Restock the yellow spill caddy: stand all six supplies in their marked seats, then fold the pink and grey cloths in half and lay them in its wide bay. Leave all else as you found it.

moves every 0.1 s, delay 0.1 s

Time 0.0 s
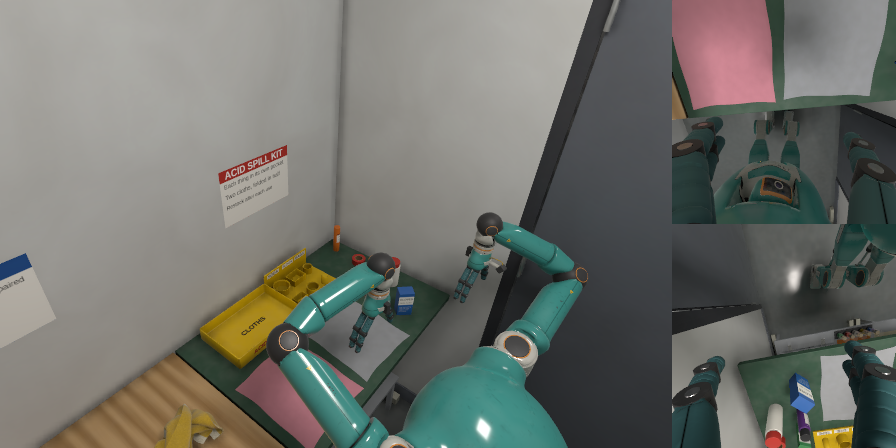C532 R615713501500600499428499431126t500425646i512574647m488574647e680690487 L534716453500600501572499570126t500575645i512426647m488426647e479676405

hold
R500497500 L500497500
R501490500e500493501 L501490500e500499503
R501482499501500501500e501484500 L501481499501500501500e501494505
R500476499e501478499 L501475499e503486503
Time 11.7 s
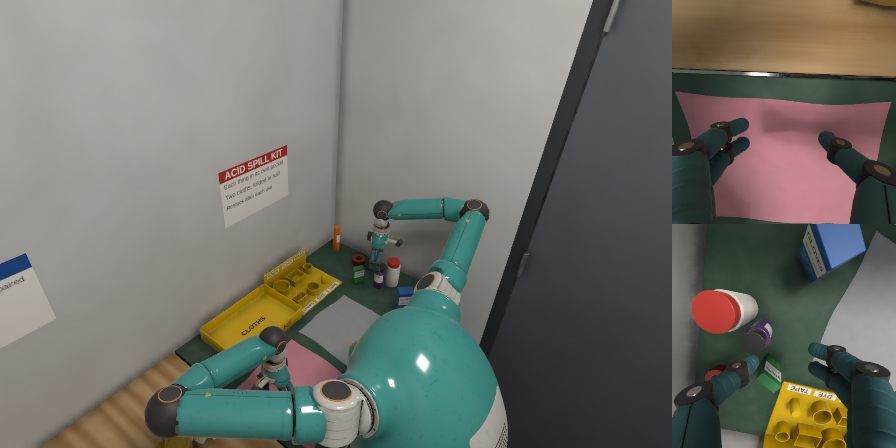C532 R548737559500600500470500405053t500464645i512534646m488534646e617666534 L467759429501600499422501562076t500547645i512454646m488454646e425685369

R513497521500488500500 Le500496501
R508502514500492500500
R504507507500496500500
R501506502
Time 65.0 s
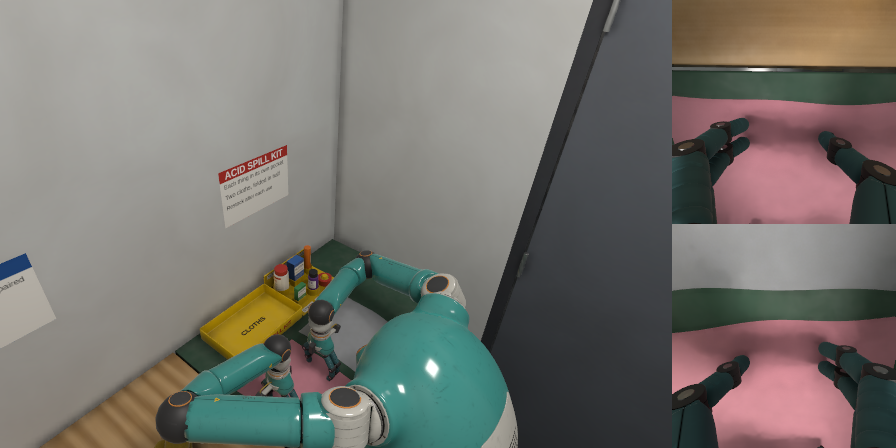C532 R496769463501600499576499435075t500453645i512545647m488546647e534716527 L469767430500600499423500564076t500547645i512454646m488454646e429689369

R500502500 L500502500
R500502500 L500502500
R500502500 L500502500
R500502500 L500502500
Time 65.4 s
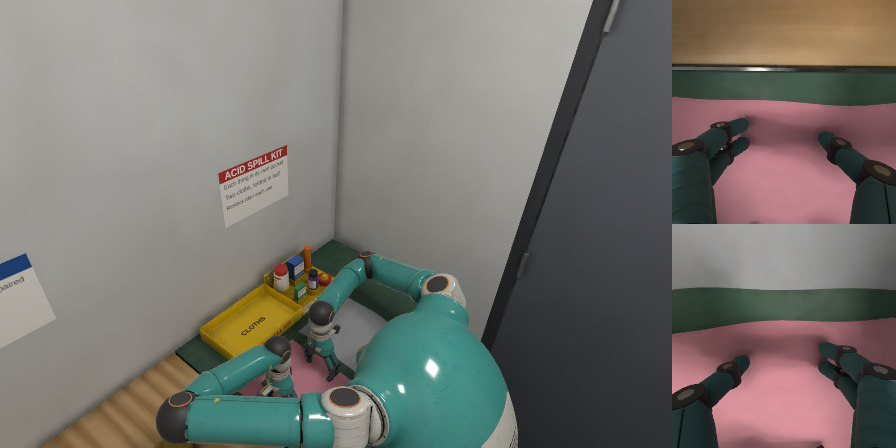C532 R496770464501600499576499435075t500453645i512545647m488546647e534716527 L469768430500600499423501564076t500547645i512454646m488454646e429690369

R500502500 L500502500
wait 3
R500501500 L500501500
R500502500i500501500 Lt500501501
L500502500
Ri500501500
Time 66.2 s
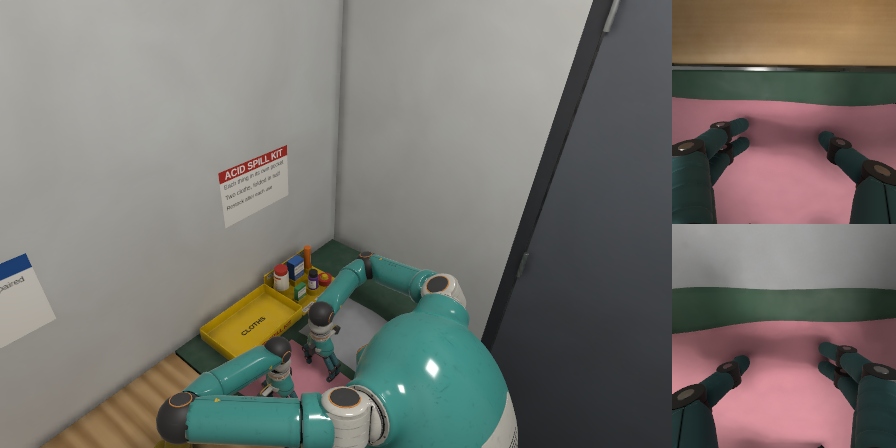C532 R496770464501600499576499435075t500453645i512546647m488546647e534716527 L469768430500600500423500564076t500547645i512454646m488454646e429690369

R500502500
hold
Lt500501500
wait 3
R500502500t500499501i500502500
L500501500500500500500
Rm500501499
Lt500501500
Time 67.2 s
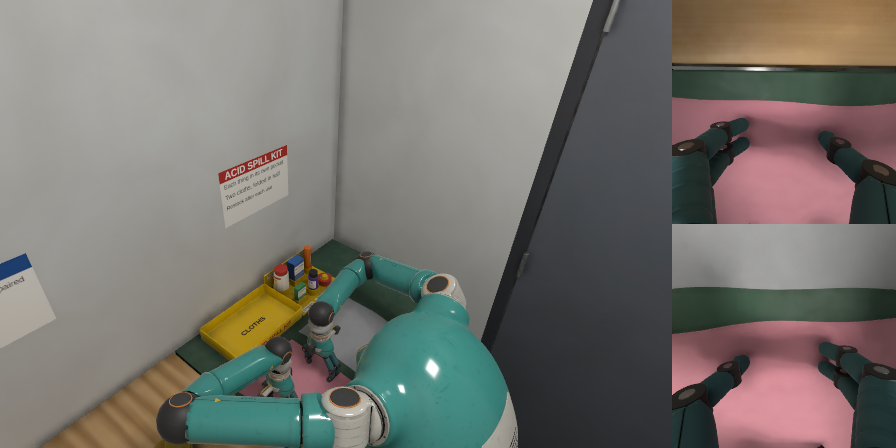C532 R496770463501600499576499435075t500453646i512546646m488546647e534717527 L469768430499600500423500564076t500547646i512454646m488454646e429690369

Rt500499500
hold
Rm500500501
L499502500m500500501
hold
Rm500499500 Li500500501
Rt500498500
Lt500502499
Li500500499
Ri500503501
Rt500498499m500499500 L500502500t500500501
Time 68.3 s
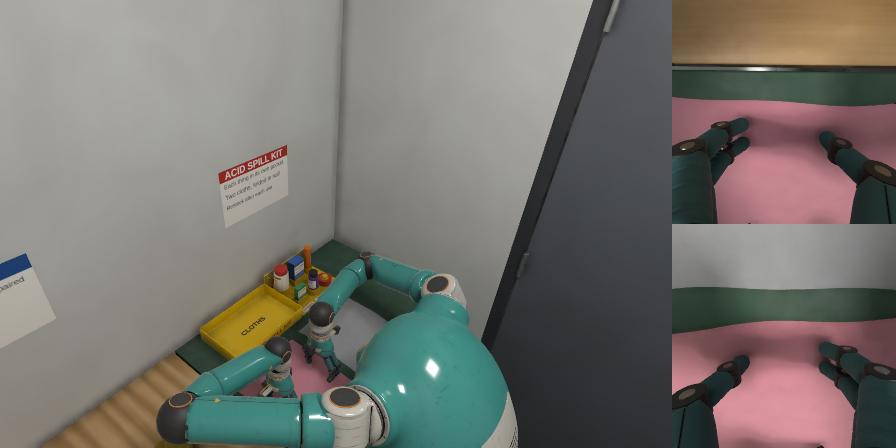C532 R496770463501600499576499435076t500453646i512546646m488546647e534717527 L469768430500600500423500564077t500548645i512454647m488454647e429690369

Lt500499501
Rt500500499 Lm500500499
Rt500501500 Lt500498500
hold
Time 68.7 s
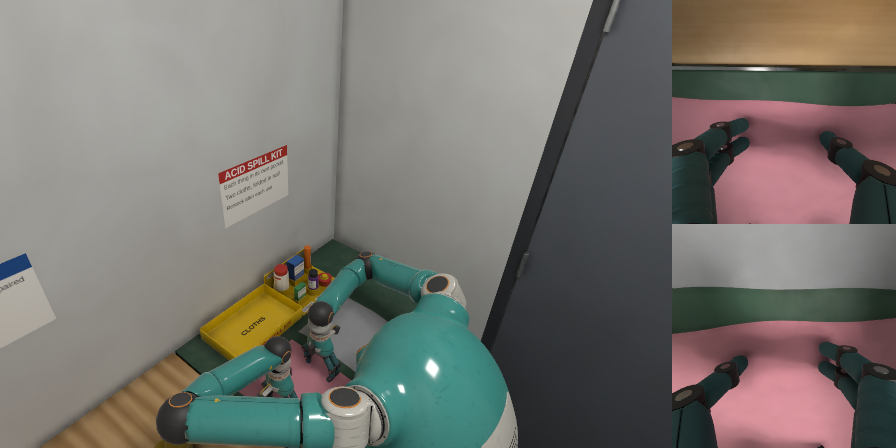C532 R496770464501600499576498436077t500452645i512546647m488546647e534716527 L469768430500600500423500564077t500548646i512454646m488454647e429690369

Ri500503500 Lm500501500
L500502500500500500500i500500501
Lt500498500
Rt500505500i500496500m500495500 L500502500501500500500t500495500i500506501m500506501
Ri500495500 Li500505500
Rt500505500m500495500 L500502500
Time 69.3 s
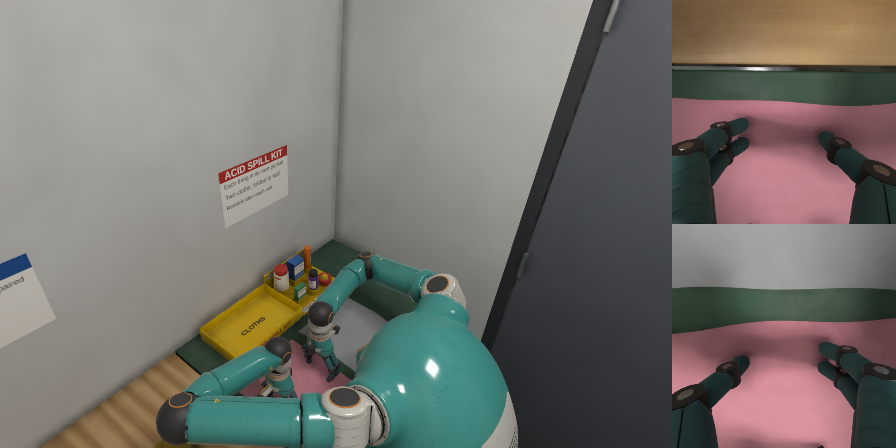C532 R496770463501600499576498436073t500454645i512545646m488544647e534717527 L469768430500600500423500564074t500545645i512455647m488454646e429690369

Rt500505500i500495500m500495500 Lt500495500i500505500m500505500
R499503501t500505500i500495500m500495500 Li500505500
Rt500505500i500495500m500495500 Lt500495500i500505500m500501500
Rt500505500 Lt500495500i500505500
R500502501t500505500i500495500m500495500 L499501501t500495500
Lt500495500
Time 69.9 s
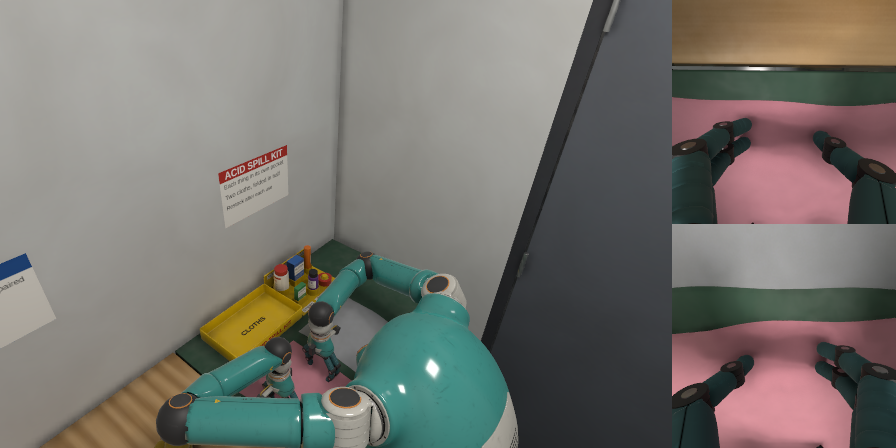C532 R496770463501600499576498436066t500459645i512543646m488541647e534717527 L469768430500600501423500564066t500539646i512458646m488455647e429690369

Rt500505500i500495500m500495500 L499502500500500501500t500495500i500505500
Rt500505500i500495500m500495500 Lt500495500i500505500
Rt500505500i500495500m500495500 Lt500495500m500501500
Rt500505500i500495500m500495500 Lt500495500i500505500
Rt500505500i500495500 Lt500495500
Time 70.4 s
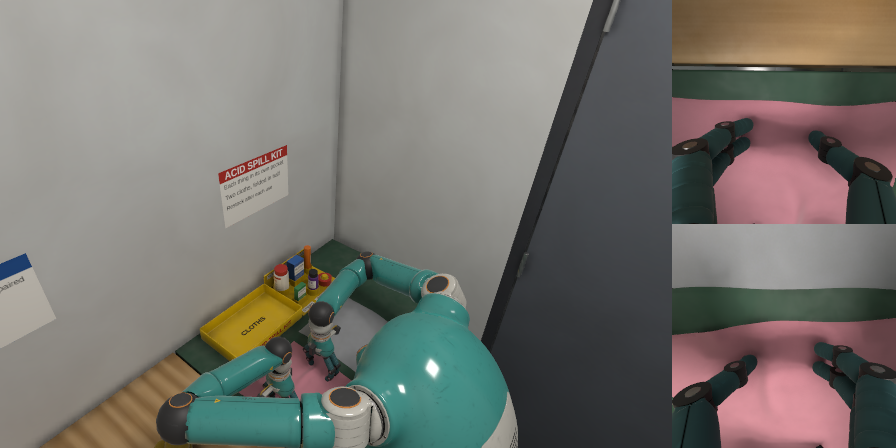C532 R496770463501600499576499435061t500462645i512540646m488539647e534717527 L469768430499600500423499564062t500536646i512459646m488455646e429690369

Rt500505500i500495500m500495500 Lt500494500
Rt500505500i500499500m500499500 L500502500i500501500
Rt500505500 Lt500494499
Rt500505500i500501500 Lt500494499
Rt500505500 Lt500494499m500501500
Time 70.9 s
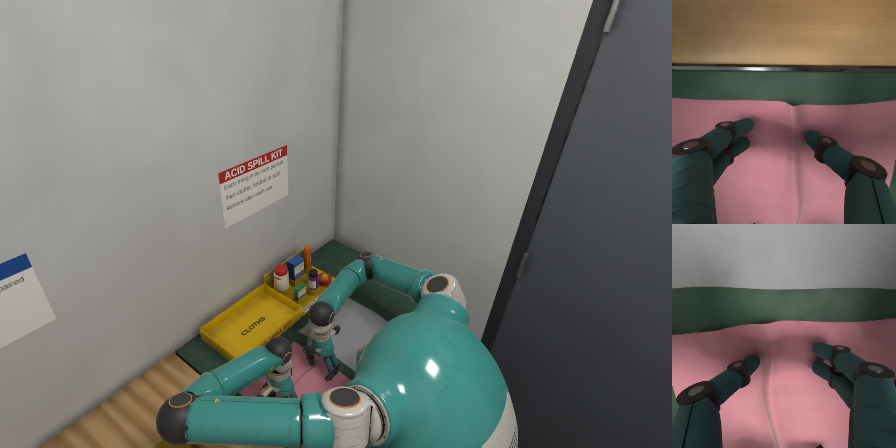C532 R496770463500600499576499435057t500465646i512539646m488539647e534717527 L469768430499600501423499564057t500531646i512459646m488454646e429690369

Rt500503499i500497500m500497500 Lt500495500
R500502500t500509498i500493499m500493499 Lt500495500
Rt500513497i500489499m500489499 Lt500495500
Rt500513497i500488499m500488499 Lt500495500
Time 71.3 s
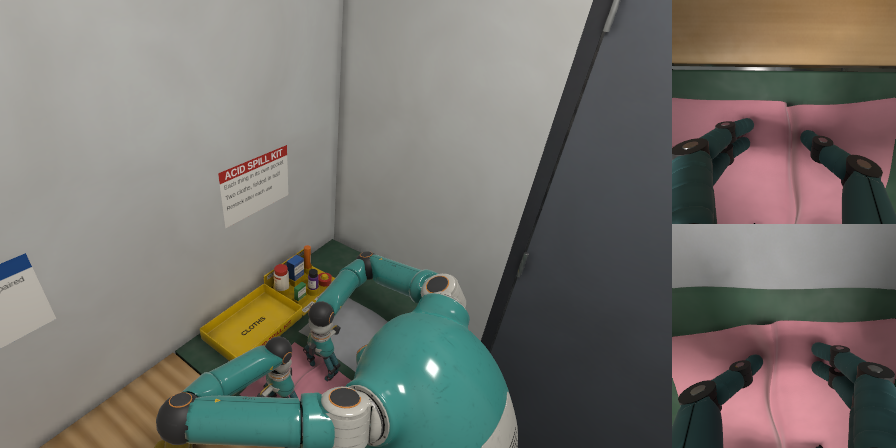C532 R496770463501600499576499436049t500470645i512536646m488537646e534717527 L469768430499600501423499564053t500527646i512459646m488454646e429690369

R499502501t500510498i500489499m500488499 Lt500494500
Rt500508499i500491499m500488499 Lt500498499
R499502501t500507499i500492499m500488498 Lt500493498i500505500m500505500
Rt500506499i500493499m500488498 Lt500489496i500510499m500510500
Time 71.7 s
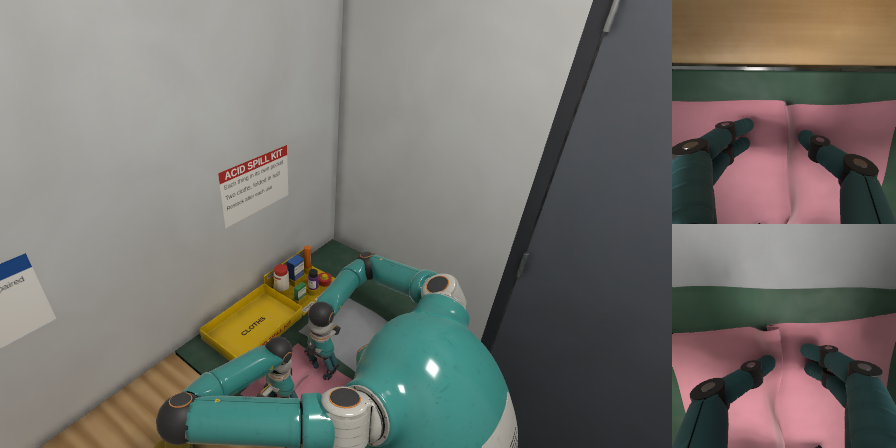C532 R496771463501600498577498436026t500483642i512525645m488529646e534717527 L469768430499600501423498564050t500524646i512459646m488455646e429690369

Rt500505499i500493499m500490498 Lt500487496i500512499m500512500
R499502501t500505499i500493499m500492499 Lt500490497i500511499m500512500
Rt500504499i500493499m500495499 Lt500493498i500508499m500513499
Rt500504500i500493499m500495500 L498503501t500494499i500506499m500513499
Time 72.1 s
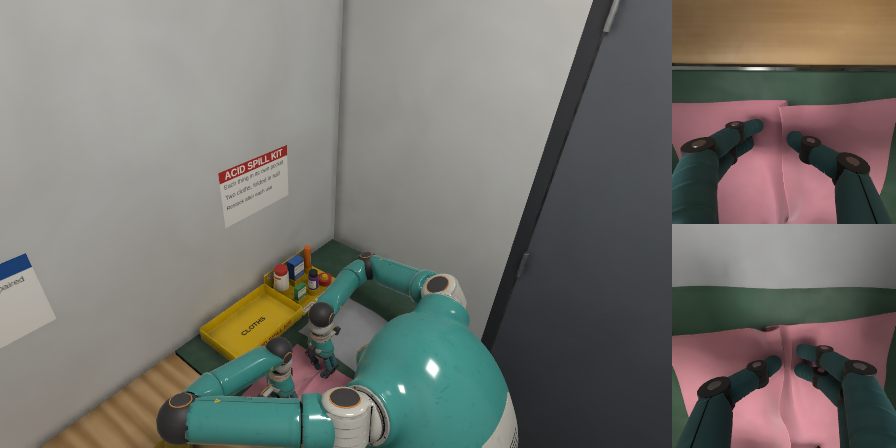C532 R496771463501600499576498435012t500489641i512520645m488518644e534717527 L470768429500600500423500564028t500510642i512471645m488460647e429690369

R499502502t500504500i500493499 L498502501t500495499i500506499m500512498
Rm500496500 Lt500496500m500512499
R499503501t500505499i500494499m500495499 Lt500496500i500505500m500510499
Lt500496500i500504500m500508500
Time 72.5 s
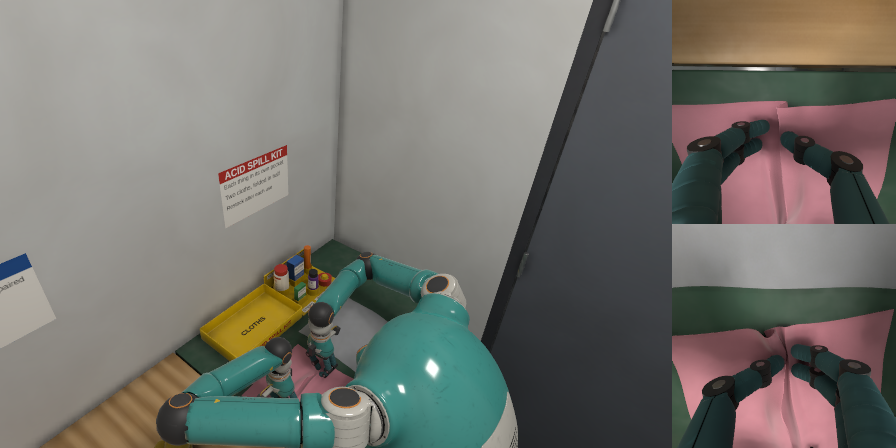C532 R496771463501600499576499435006t500492642i512515644m488515644e534717527 L469769430499600500423499564014t500505641i512477644m488469645e429691369

R500502501t500505499i500496500m500495500 L499502500t500496499i500505499m500508499
Ri500497500 Lt500496499m500508499
Rt500505498i500496499m500495499 Lt500496499i500504499m500508499
Rt500506498m500495499 Li500503500m500508499
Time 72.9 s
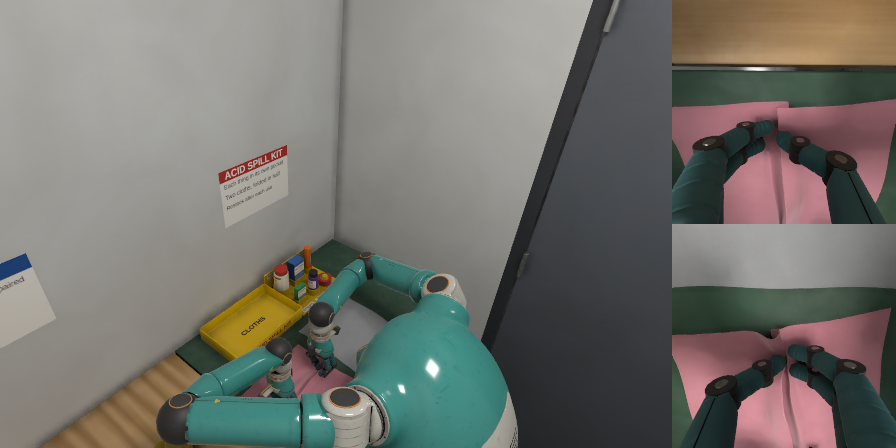C532 R496771463500600499576499435002t500493642i512512644m488513644e534717527 L469769429499600500423499564006t500500640i512482644m488472645e429691369

Ri500496499 Lt500498500
Lt500498500i500502500m500508499
Ri500495499m500495499 Li500502500m500508499
Rt500507497 Lt500498500i500502500
Lt500498500i500502500m500508499
Lt500498500i500502500
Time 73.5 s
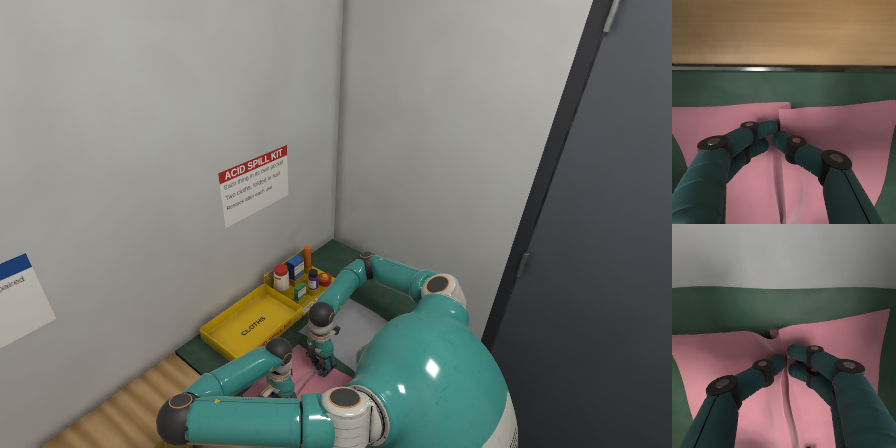C532 R496771463500600499576499435001t500493643i512511645m488512645e534717527 L469769429499600500423499564000t500496640i512486644m488477645e429691369

Lt500498500i500503500
Lt500498499m500507499
Lt500497499i500503499
Li500504499
Lt500497499
R500501500 L499499501m500505499
R501497500 L499495501t500497499i500504499
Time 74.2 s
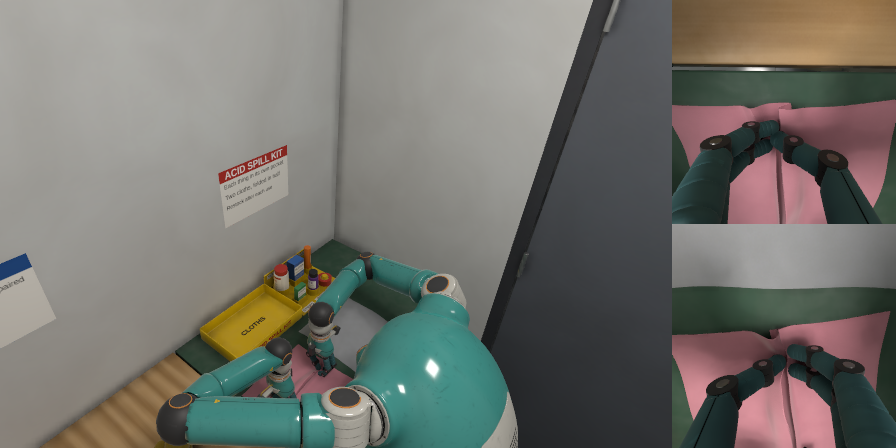C532 R496771463500600499576499435001t500493643i512511645m488512645e534717527 L469769429499600500423499564000t500494640i512486644m488481644e429691369

R500490500i500495498m500495498 L499489501m500505500
R500483501i500494498m500495498 L500483500t500496499i500505499m500504500
R501483500 L501483500
R500486500t500506498 L500486500t500495498i500506498m500503499
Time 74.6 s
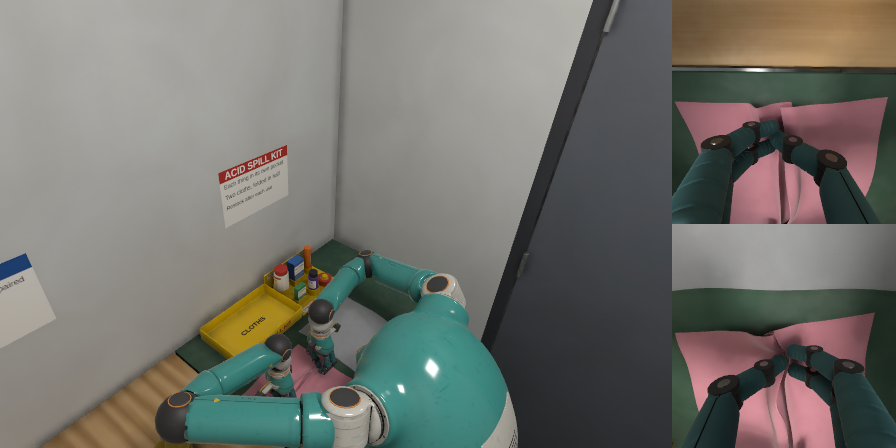C532 R496767464501600499576499435000t500495642i512511645m488511645e533715527 L469764430499600501423499564000t500494641i512487645m488485645e429688368

R500492500 L500492500t500507504i500500502m500499502
Lt500512504i500502502m500501502
Rt500506497m500494498
R500500500 L500500500i500505500m500504500
